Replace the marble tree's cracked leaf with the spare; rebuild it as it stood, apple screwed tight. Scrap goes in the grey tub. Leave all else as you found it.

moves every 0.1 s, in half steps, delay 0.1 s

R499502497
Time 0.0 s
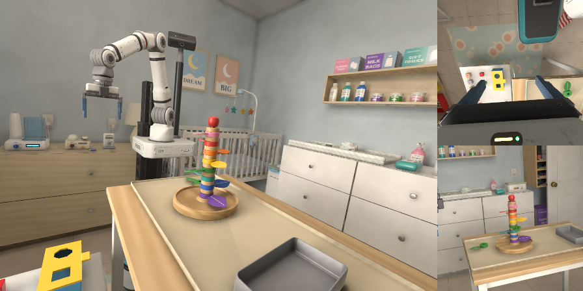C509 R382516455500600500581500559110e406414532

B503500500
B511500500
B522500500
B532500501
B540500501
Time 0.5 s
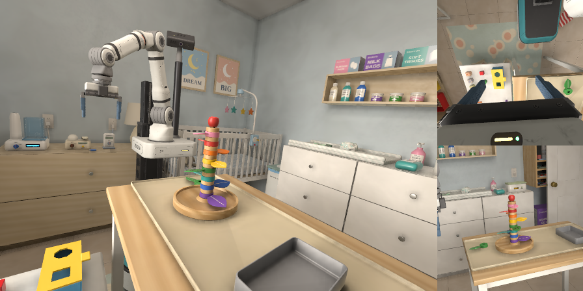C509 R385516451501600499581500559110e409414529

B546500501
B549500501
B549500502
B547500502
B541500502
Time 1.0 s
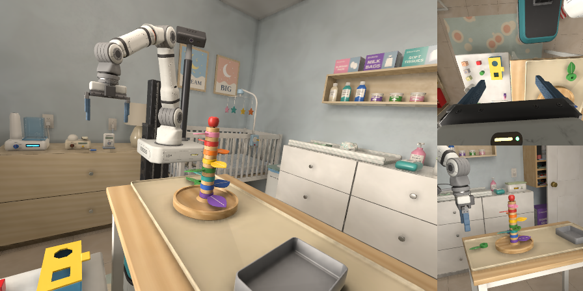C509 R401516431500600500581501559110e422414510

B533500502
B523500502
B511500502
hold
hold
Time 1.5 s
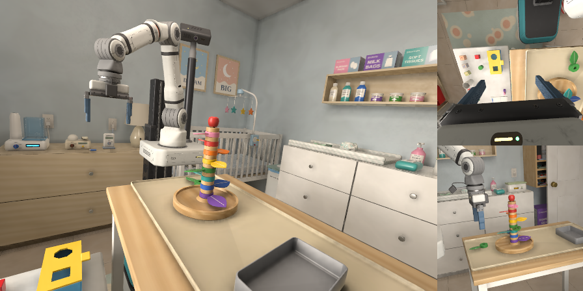C509 R408516421500600500581500559110e431414498

hold
hold
hold
R524496496500504500460 B500500500
R553490492500514500460
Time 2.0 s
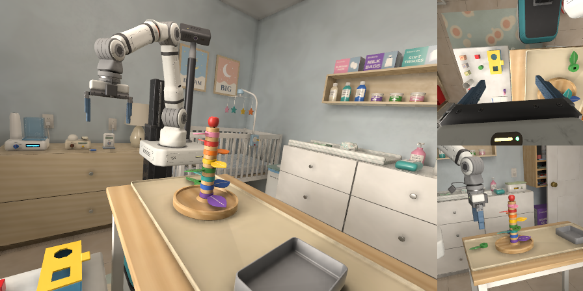C509 R408516421500600500581500559110e431414498

R579484491500538500460
R586482492500562500500
R581484492501578498500
R572488492501582498500
R563488492499584497464
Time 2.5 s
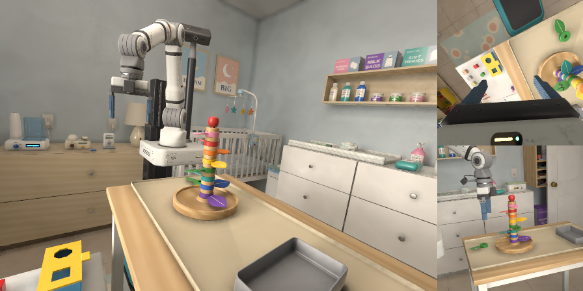C509 R428511419499600500599501515097e436413501

R562486491498584499500
R562484491500584500500
R563484492501584498500
R562484491501586498500
R562484491501586498500
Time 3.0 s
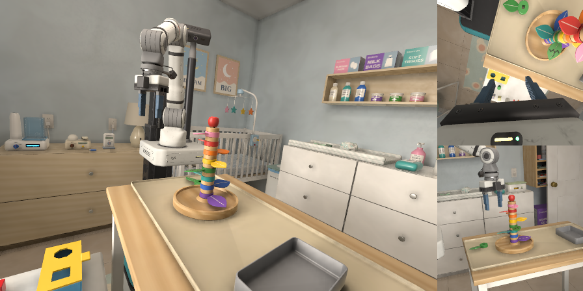C509 R445507417500600500583500444066e440413502

R562484489500584500500
R562484489500584500500
R560482490498584499500
R560482490498584499500
R562482491501584498500
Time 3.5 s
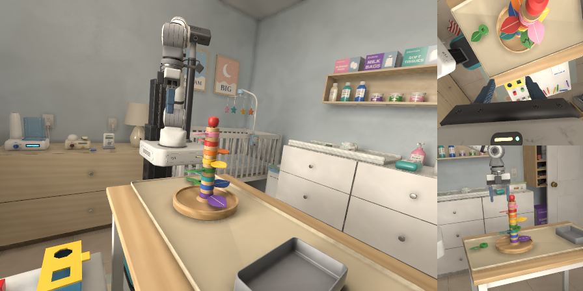C509 R461502415499600500522500402066e444413500

R562482489501584498500
R562484489500584500500
R564484490498584499500
R579480491498580499500
R593478491501570498500
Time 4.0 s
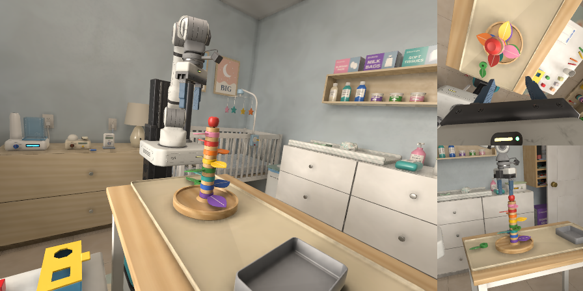C509 R478497413500600500450500414066e448414498

R589484493501546498500
R571492496500520500500
R538498498
hold
hold
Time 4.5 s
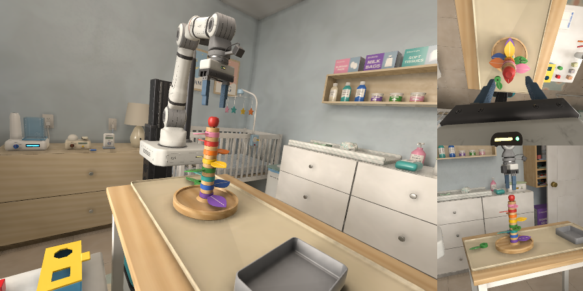C509 R496494412499600500428500430066e455416493

hold
hold
hold
R496502498
R495504497
hold
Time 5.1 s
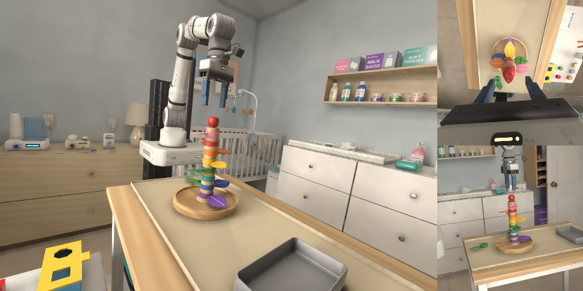C509 R496494412500600500428500430066e455416493

hold
hold
R500520500
R504538500
R506554501
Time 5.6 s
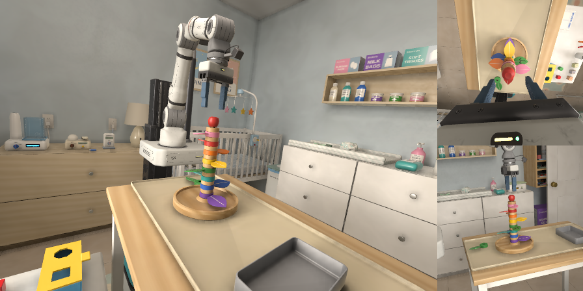C509 R495496412500600500428500430066e455417493

R504556500
R500550500
R498536499
R498520499
hold
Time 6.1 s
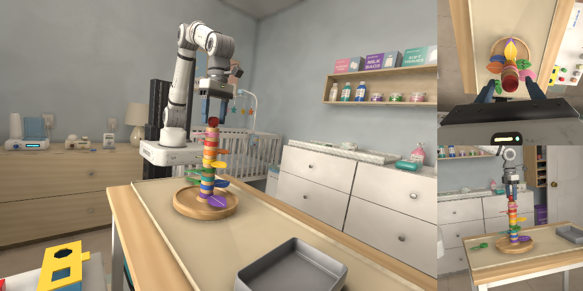C509 R497508412500600500428500430066e457418490

R498502499
R498500499501500498460
R498500499501500498460
R498502499500500500460
R498502499500500500460
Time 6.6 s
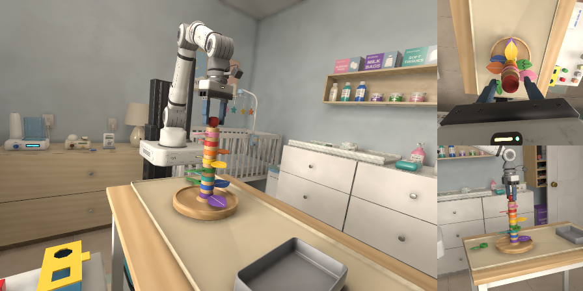C509 R497508412500600500428501430055e457418490

R498502499500500500460
R496502498500500500460
R498502499500500500490
R498502499500500500490
R498502499500500500490
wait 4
R498502499500472500500
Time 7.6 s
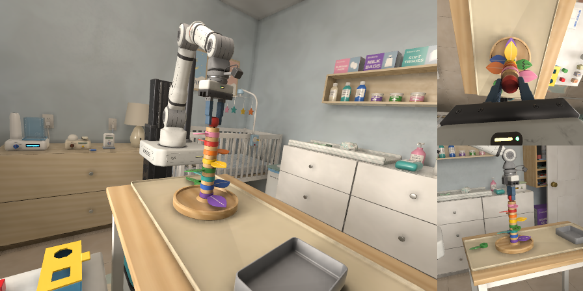C509 R497508412500600500428500430034e457418490

R498504499500440500500
R498504499500408500500
R498504499500390500500
R498504499500382500500
R498504499500382500500
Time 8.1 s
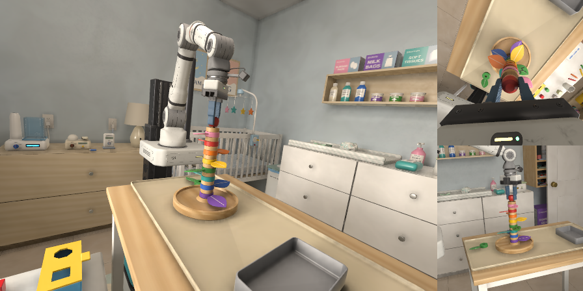C509 R497508412500600500478500402034e457418490

R498504499501382498500
R498504499501384498500
R498504499498384499500
R498504499498384499500
R498504499500384500500
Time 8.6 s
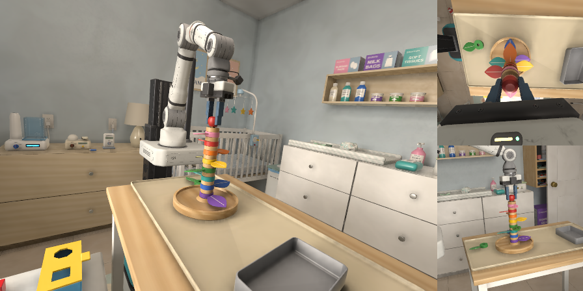C509 R497508412500600500573500432034e457418490

R498504499501384498500
R498504499501384498500
R498504499501384498500
R498504499501384498500
R498504499501386498500
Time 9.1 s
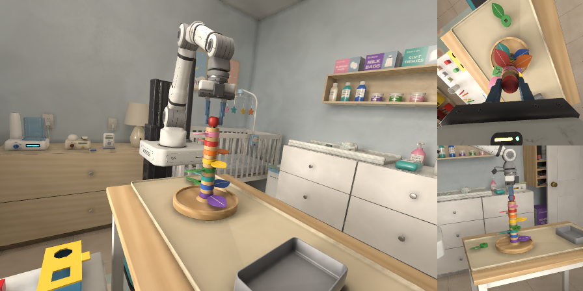C509 R497508412500600500596500528034e457418490

R498502499501386498500
R498502499501384498500
R498502499501384498500
R498502499501384498500
R498502499501384498500
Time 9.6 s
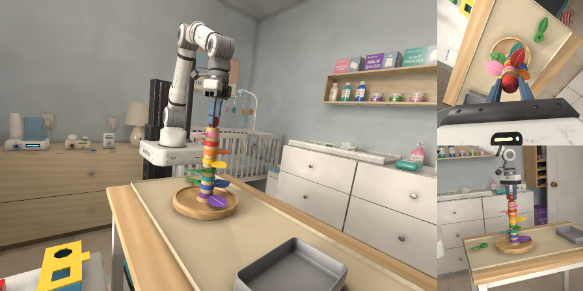C509 R497508412500600500526500597034e457418490

R498502499501384498500
R498502499500386500500
R498502499502386501500
R498502499502384501500
R498502499500384500500
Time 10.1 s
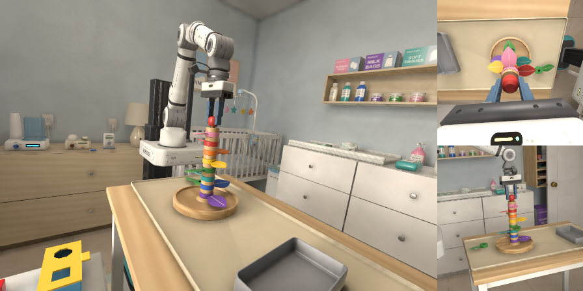C509 R497508412500600500431501572034e457418490

R498502499500384500500
R498502499500392500512
R498502499500430500500
R498502499500472500500
hold
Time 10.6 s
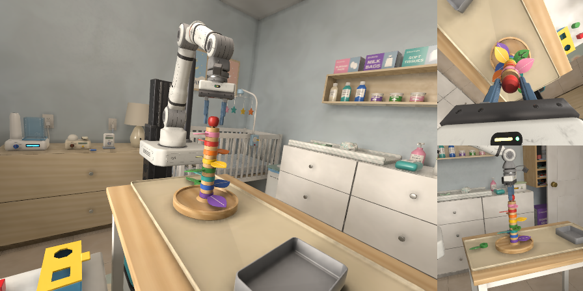C509 R497508412501600500401501489045e457418490

hold
hold
R498502499500548500500
R498502499502596501500
R498502499502620501500
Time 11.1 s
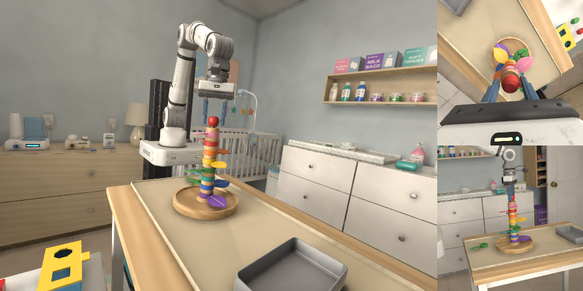C509 R497508412500600500400500509046e457418490

R496502498500622500500
R496502498500622500500
R498500499500622500500
R499502497500622500500
R498502499500622500500
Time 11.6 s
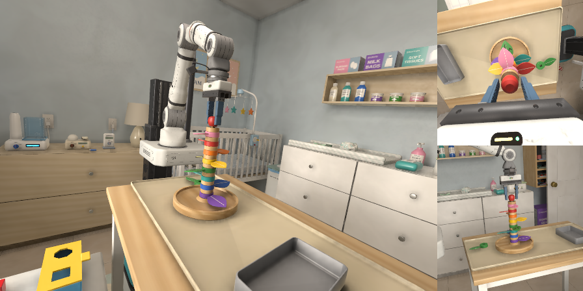C509 R497508412500600500461500592046e457418490

R498502499500622500500
R498500499502622501500
R498502499502620501500
R498502499500620500500
R498502499500622500500
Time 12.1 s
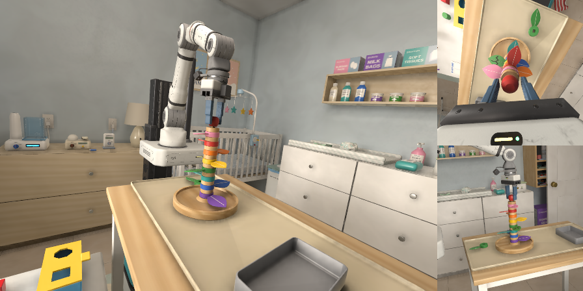C509 R497508412500600500563500577046e457418490

R498502499500622500500
R498502499500622500500
R498502499500622500500
R498500499500622500500
R496502498500622500500
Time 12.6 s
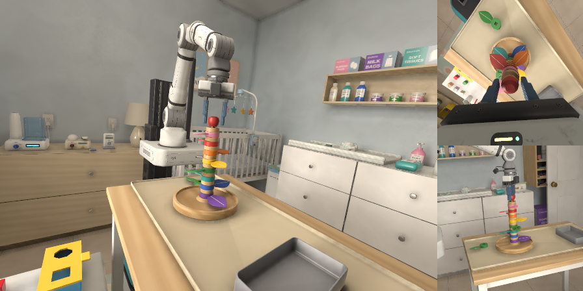C509 R497508413500600500598500480046e457418490

R496502498500622500500
R498502499500622500500
R498502499500622500500
R498502499500620500500
R498502499500620500500
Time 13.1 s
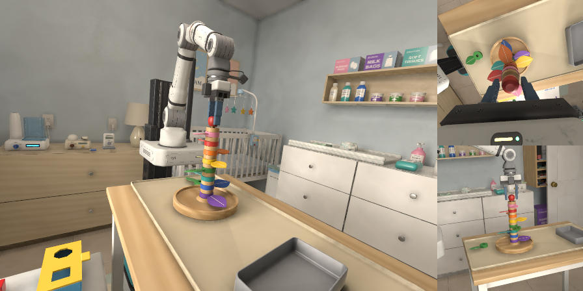C509 R497508412500600500528500404046e457418490

R498502499500622500460
R499502497500622500460
R499502497500614500460
R498502499500574500460
R497502501500522500463
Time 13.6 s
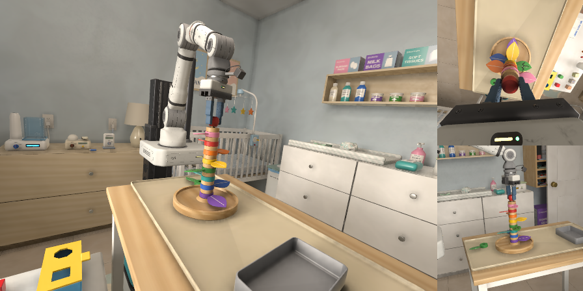C509 R497508412500600500432500427035e457418490

R497502501500456500500
R498502499500406500500
R498502499500382500500
R498502499500378500500
R498502499501378498500
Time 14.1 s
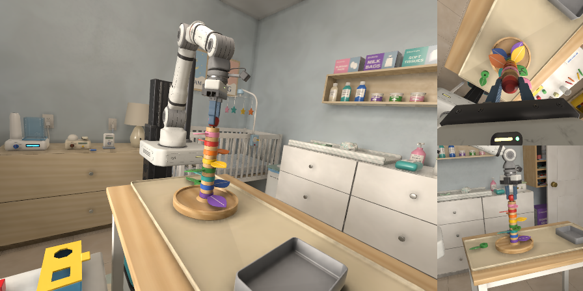C509 R497508412500600500484500401035e457418490

R498502499501378498500
R498502499498378499500
R498502499498378499500
R498502499501378498500
R498502499501378498500
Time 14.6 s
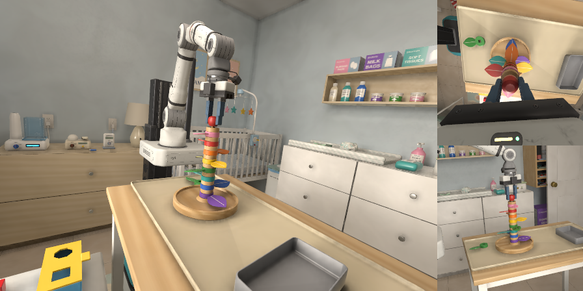C509 R497508412500600500580500440035e457418490

R498502499501378498500
R498502499498378499500
R498502499499378497500
R498502499501378498500
R498502499501378498500
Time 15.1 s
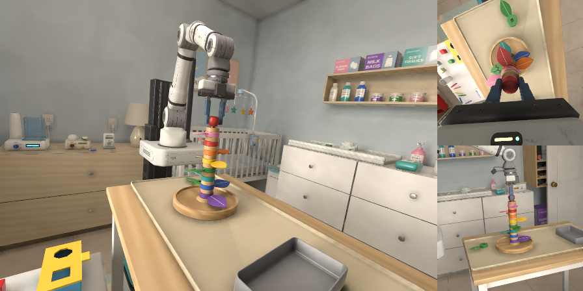C509 R497508412500600500590500543035e457418490

R498502499501378498500
R498502499500378500500
R498502499500380500500
R498502499501380498500
R498502499501378498500
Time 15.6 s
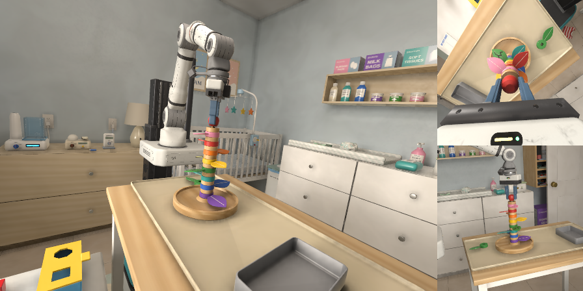C509 R497508412500600500504500600035e457418490

R498502499500378500500
R498502499500378500500
R498502499500378500500
R498502499500378500500
R498502499500378500500
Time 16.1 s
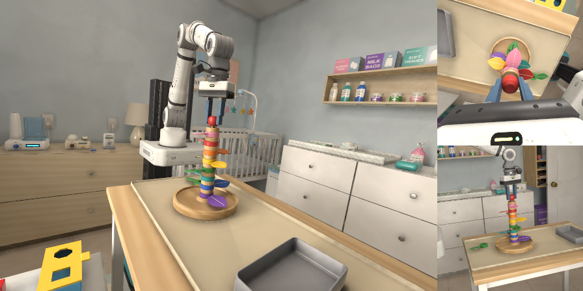C509 R497508412500600500414500550035e457418490

R498502499500386500512
R498502499500426500500
R497502501500470500500
hold
R498500499
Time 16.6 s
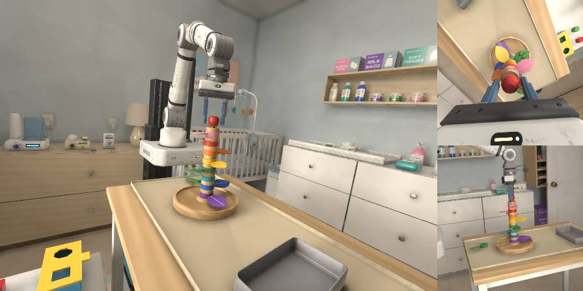C509 R497508413500600500401500487047e457418490

hold
hold
hold
R498502499500548500500
R498502499500596500500
R498502499500620500500
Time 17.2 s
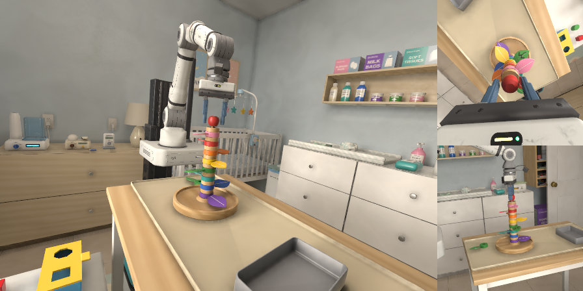C509 R497507412500600500400500498047e457418490

R498502499500622500500
R498502499500622500500
R498502499500622500500
R496502498500622500500
R497502496500622500500
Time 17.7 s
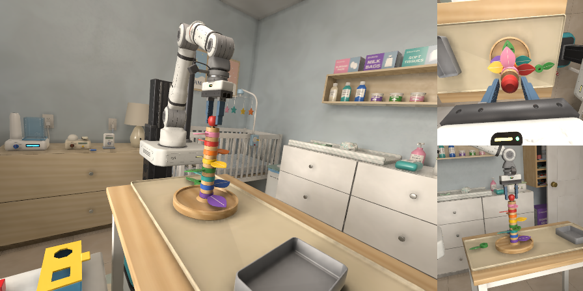C509 R497508413500600500451500587047e457418490

R499502497500620500500
R498502499501620498500
R498502499501622498500
R498500499502622501500
R498502499502622501500
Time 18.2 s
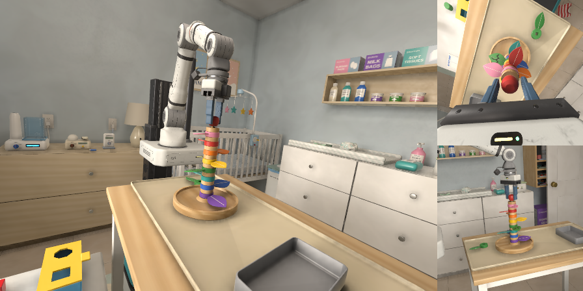C509 R497508412501600500554500584047e457418490

R498502499500622500500
R496502498500622500500
R498500499500620500500
R498502499500622500500
R498502499500622500500
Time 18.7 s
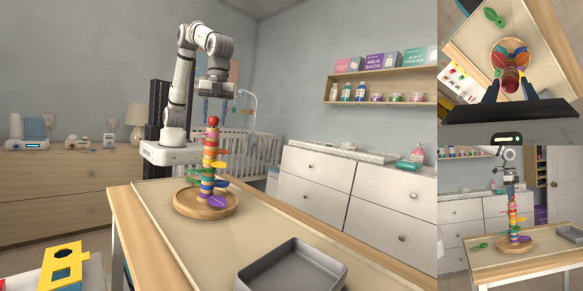C509 R497508412500600500600500491047e457418490

R498502499500622500500
R498502499500622500500
R498502499500622500500
R498502499501620498500
R498502499501620498500
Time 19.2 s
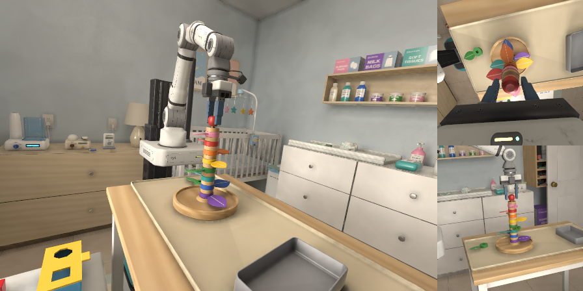C509 R497508413500600500538500408047e457418490

R496502498500622500460
R498500499500622500460
R499502497500614500460
R498502499500574500460
R498502499500522500464
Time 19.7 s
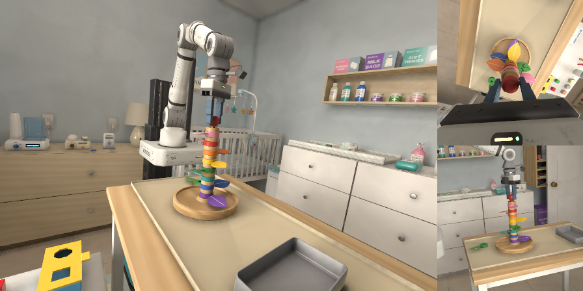C509 R497507412501600500438500422036e457418490

R498502499500456500500
R498502499500406500500
R498502499500382500500
R498502499500380500500
R498502499500380500500
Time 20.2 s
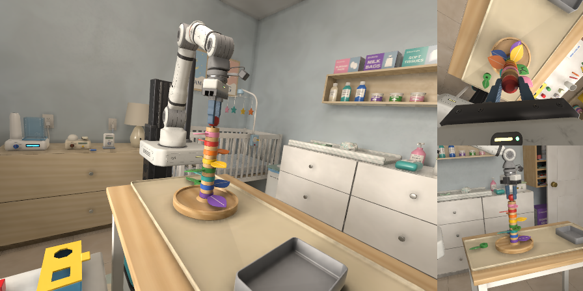C509 R497507412501600500475500403035e457418490

R498502499500378500500
R498502499500378500500
R498502499500378500500
R498502499498378499500
R498502499498378499500
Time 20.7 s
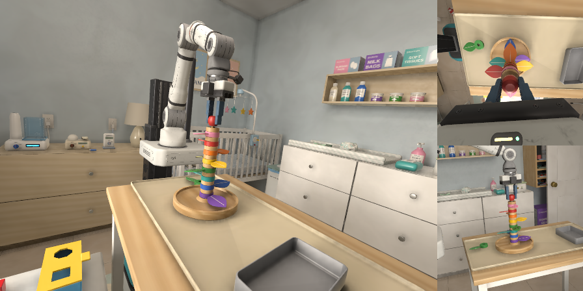C509 R497507412500600500573500432034e457418490

R498502499501378498500
R498502499501378498500
R498502499501378498500
R498502499501378498500
R498502499501380498500
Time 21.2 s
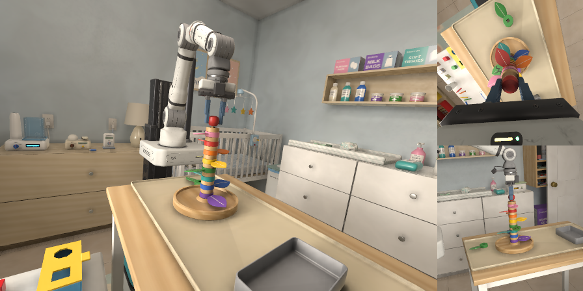C509 R497507412500600500594500533034e457418490

R498502499501380498500
R498502499501378498500
R498502499501378498500
R498502499501378498500
R498502499501378498500
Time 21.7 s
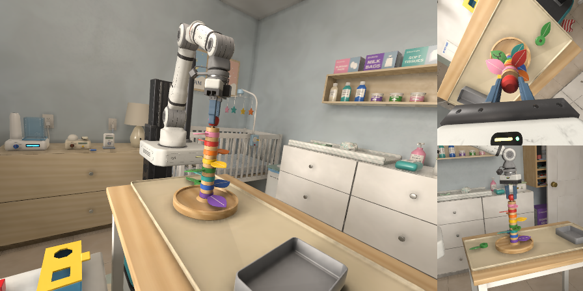C509 R497507412500600500515500599034e457418490

R498502499500378500500
R498502499500378500500
R498502499500378500500
R498502499500378500500
R498500499500378500500
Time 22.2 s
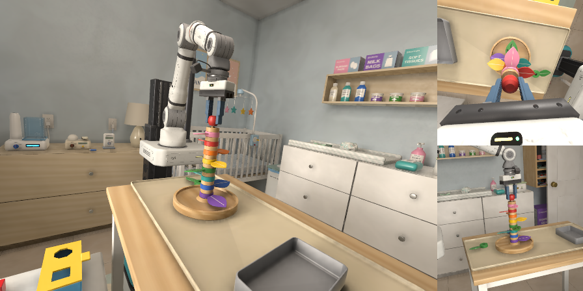C509 R497507412501600500419501559034e457418490

R498498499500386500500
R498498499500428500500
R498498499500472500500
R498498499500494500500
hold
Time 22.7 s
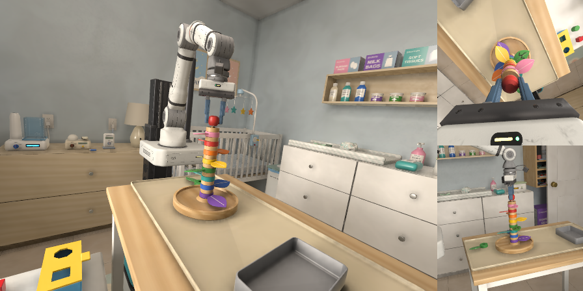C509 R497507412500600500401500488034e457418490

hold
R498502499
hold
hold
hold
R498502499500500500512
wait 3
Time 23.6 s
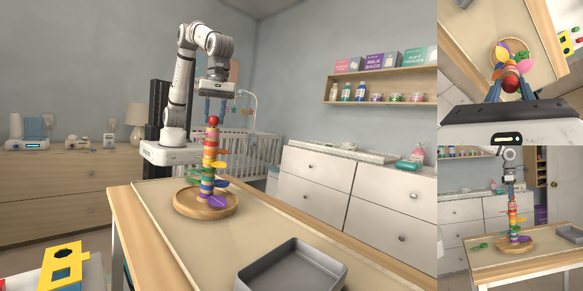C509 R497507412501600500401501487042e457418490

R498502499500504500500
R498500499500540500500
R498498499500584500500
R496498498500612500500
R496500498500620500500
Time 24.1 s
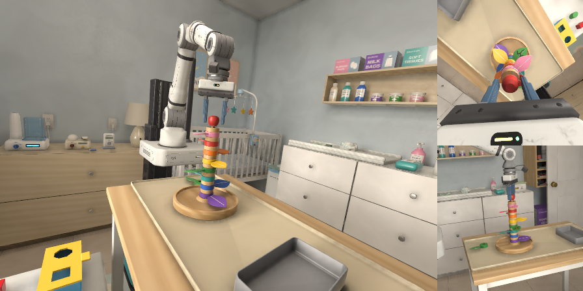C509 R497507412500600500401500515046e457418490

R498502499500622500500
R498504499502622501500
R498504499502622501500
R498502499500622500500
R498502499500622500500
